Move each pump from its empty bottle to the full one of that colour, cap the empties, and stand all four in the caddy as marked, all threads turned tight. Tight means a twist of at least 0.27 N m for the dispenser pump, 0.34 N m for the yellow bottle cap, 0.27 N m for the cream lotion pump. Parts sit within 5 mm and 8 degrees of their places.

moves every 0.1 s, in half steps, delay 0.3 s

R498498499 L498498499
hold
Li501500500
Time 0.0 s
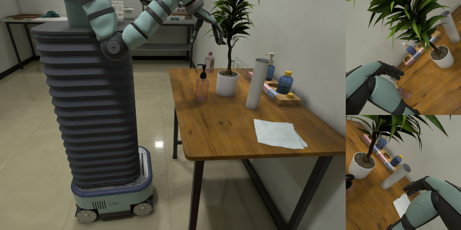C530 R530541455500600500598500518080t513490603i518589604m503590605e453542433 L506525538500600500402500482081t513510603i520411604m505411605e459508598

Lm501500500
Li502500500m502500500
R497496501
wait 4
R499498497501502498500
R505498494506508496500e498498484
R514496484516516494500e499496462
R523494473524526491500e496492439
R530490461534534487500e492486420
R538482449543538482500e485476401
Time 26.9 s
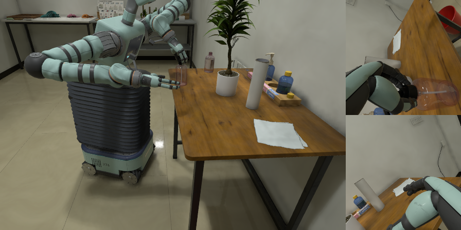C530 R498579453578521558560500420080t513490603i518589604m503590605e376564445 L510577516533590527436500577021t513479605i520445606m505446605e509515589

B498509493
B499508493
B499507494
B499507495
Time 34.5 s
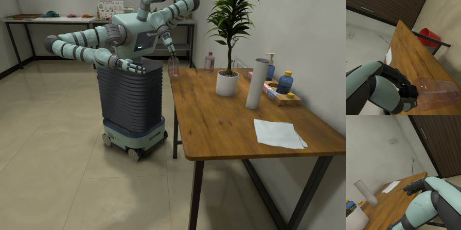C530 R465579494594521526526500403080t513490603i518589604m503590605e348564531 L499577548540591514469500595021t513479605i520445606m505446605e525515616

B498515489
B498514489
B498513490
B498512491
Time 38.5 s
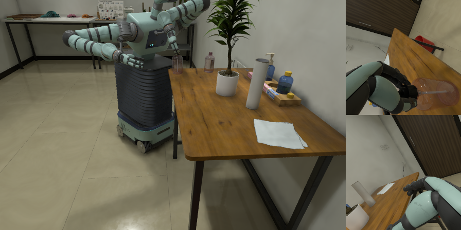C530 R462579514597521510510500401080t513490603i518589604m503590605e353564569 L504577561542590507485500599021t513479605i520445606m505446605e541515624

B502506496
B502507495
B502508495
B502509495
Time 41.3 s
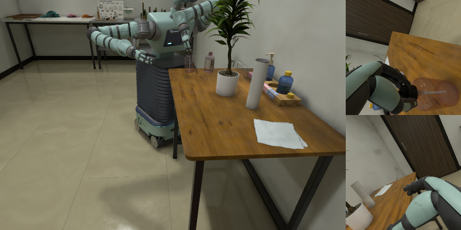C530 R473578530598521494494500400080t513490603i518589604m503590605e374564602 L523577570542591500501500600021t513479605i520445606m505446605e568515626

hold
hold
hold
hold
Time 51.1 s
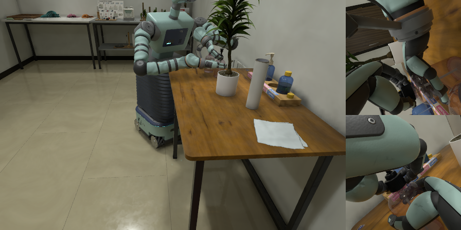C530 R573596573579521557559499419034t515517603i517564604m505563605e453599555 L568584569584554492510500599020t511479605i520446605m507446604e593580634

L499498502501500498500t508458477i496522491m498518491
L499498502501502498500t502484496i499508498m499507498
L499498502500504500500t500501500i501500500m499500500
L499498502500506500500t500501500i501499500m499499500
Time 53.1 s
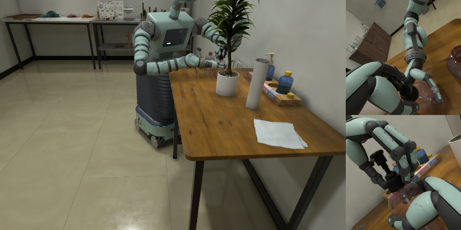C530 R573596573580521557558499419034t515517603i517564604m505563605e453599555 L569583569500600500591500542035t513485605i520437605m506436605e597578637

Lt500497499i500500499m500498500
L502498501499502497500t501492497i499502498m500499498
L502498501500494500500t501490497i499504498m500500498
L499498502500458500500t500493498m500502499
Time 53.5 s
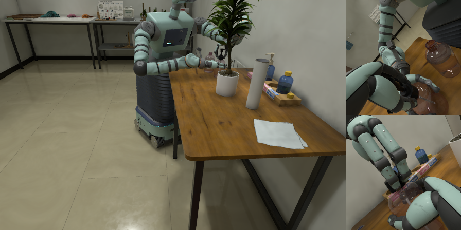C530 R573596573580521557558499419034t515517603i517564604m505563605e453599555 L569583569499600500600501501023t513479605i521443606m505444606e593571631

L499498502501420498500t500491498i499507499m500504500e518554534
R500510500 L499496502500404500500t501490498i499507499
L499496502499400502500t502488497i499507499m500505499e520544539
L500498500499400502500t503486496i499508498
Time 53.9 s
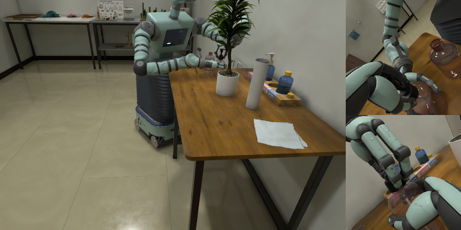C530 R573596573580521557558499419034t515517603i517564604m505563605e453599555 L569583569501600500595499532023t512478604i520442605m505443604e596577635

L500498500500402500500t504485496m500505498e516514527
L500498500500404500500
L498498499499402502500e513482506
L498498499500402500500
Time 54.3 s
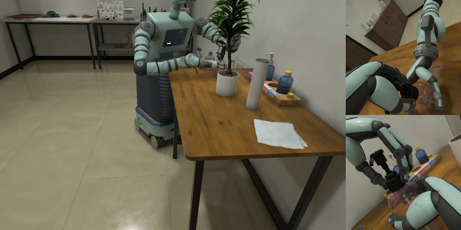C530 R573596573579521557559499419034t515517603i517564604m505563605e453599555 L569583569501600500545499589022t511478604i521444605m506444605e601583643

L498496499500402500500e503450479
L498496499500402500500
L498498499502400501500
L496498498502402501500t506485496e482378461
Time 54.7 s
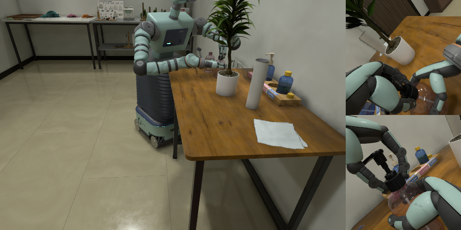C530 R573596573579521557559499419034t515517603i517564604m505563605e453599555 L569583569500600500472500596022t511478604i521444605m506444605e603575642

L496498498501404498500e467342466
L500498500503402499500e439326466
L503496499502406501500t505489498i499505499m500505499e414344468
L503494499500442500500t501497500i499502500m500502500e436406482
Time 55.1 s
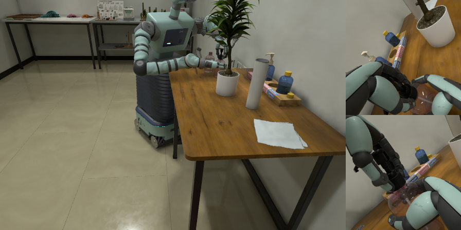C530 R573596573580521557559499419034t515517603i517564603m505563605e453599555 L569583569500600500414500551021t510477604i521444605m506443605e599547635

Lt499501500i499500500m500499500
L504496500t500501500i500499500m500498500
Lt500501500i500498500m500498500
Lt501502500i501497500m500497500
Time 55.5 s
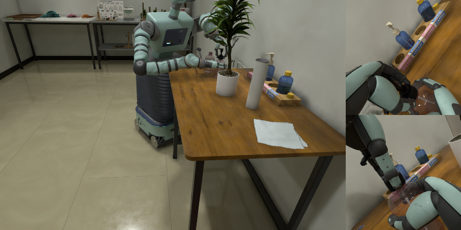C530 R573596573579520557559499419034t515517602i517564603m505563605e453599555 L569583569500600500400500509024t510479605i520443606m506443605e587525632

Lt501505500i500495500m500495500
Lt503505500m500496500
hold
Lt502501500
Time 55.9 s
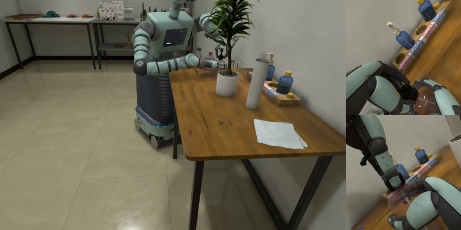C530 R573596573580521557559498419034t515517602i517564603m505563605e453599555 L569583569500600500400500509030t510482605i521439606m506439605e587525632

L501500503i500499500
hold
hold
hold
L502498501500506500500e503498503
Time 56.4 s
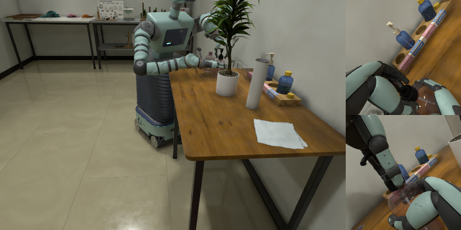C530 R573596573580521557558498419034t515517602i517564603m505563605e453599555 L569583569500600500400500509036t512485605i520437606m506437605e588525632

L502498501500518500500e508496508
L502500501500552500500
L500500500500588500500
L501498503499602502500
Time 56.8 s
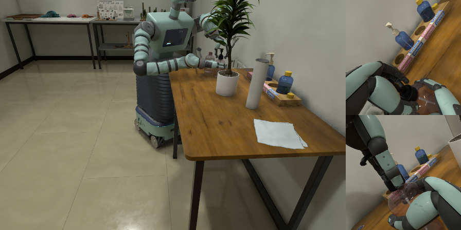C530 R573596573580521557558499419034t515517602i517564603m505563605e453599555 L569583569500600500401500515036t512485605i520436606m506437605e588524633

L503498503499604502500
L504498502500606500500
L502500501500606500500
L502500501499606502500
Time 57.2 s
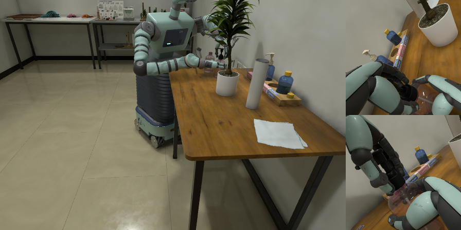C530 R573596573580521557558499419034t515517602i517564603m505563605e453599555 L569583569500600501437499577036t513485605i520436606m506437605e604538643

L502498501499606502500
L503498499499604502500e508560512
L503500499498604504500
L500500500501606503500
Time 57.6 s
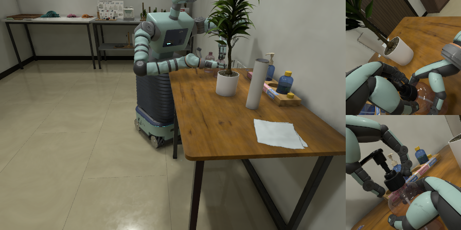C530 R573596573580521557558499419034t515517602i517564603m505563605e453599555 L569583569501600501513499599036t513485605i520436606m506437605e613552653

L500500500501606503500
L498498499501606503500
L498498499500606500500t500497500i500504500m500502500
L497498501500606500500t500491500i500509500m500508500
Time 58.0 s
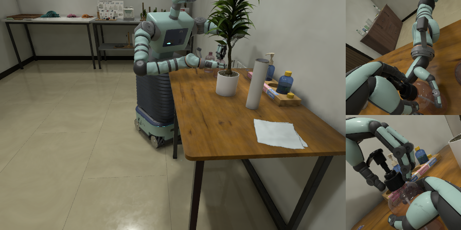C530 R573596573580521557558499419034t515517602i517564603m505563605e453599555 L570583569501600500581499559036t513485605i520436606m506437605e609560647

L497498501502598501500t500488500i500512500m500511500e429480424
L497498501500560500500t500490500i500506500m500510500
L500500500501520498500t500497499i499502499m500500499
Lt501492497i498504498m500501498
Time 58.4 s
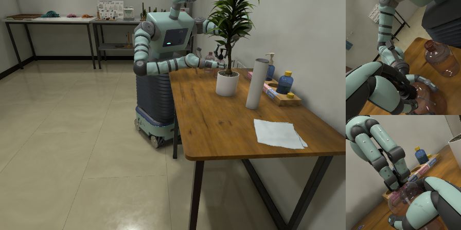C530 R573596573580521557558499419034t515517602i517564603m505563605e453599555 L569583569499600500599501484024t513479605i521443606m506442606e597558632

L501500503501492498500t500491497e498512499
L499498502501454498500t500489497i499509498m500506498e523534523
L501498503500414500500
L501498503499396502500t501488497m499507498
